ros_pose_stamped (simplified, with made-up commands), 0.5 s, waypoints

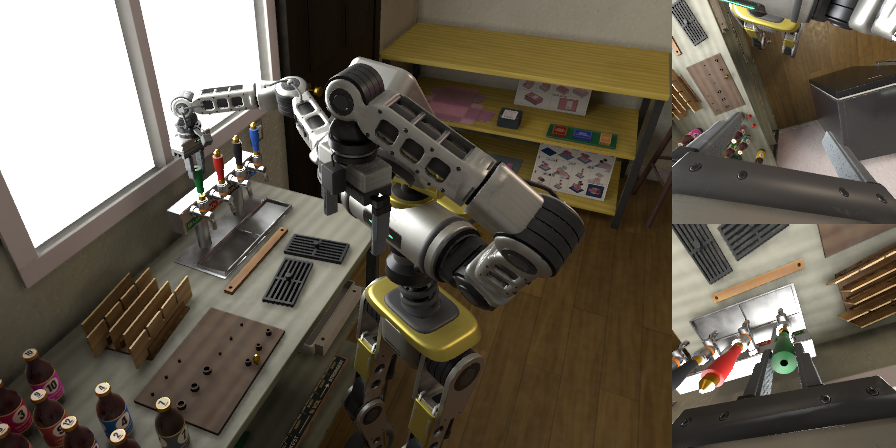R 243 -675 330, 0 0 -100, 91 41 0, 29. L 280 136 643, 0 0 -100, 0 100 0, 110. Base. Camera 665 661 1124, -45 -67 -59, -82 57 -1
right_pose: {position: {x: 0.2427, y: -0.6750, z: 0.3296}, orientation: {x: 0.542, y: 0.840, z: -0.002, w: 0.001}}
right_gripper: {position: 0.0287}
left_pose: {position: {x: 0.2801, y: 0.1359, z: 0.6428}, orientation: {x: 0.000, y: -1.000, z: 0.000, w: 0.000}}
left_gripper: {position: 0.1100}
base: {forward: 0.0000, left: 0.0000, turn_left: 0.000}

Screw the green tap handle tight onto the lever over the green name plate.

right_pose: {position: {x: 0.2428, y: -0.6749, z: 0.3193}, orientation: {x: 0.388, y: 0.921, z: -0.001, w: 0.002}}
right_gripper: {position: 0.0188}
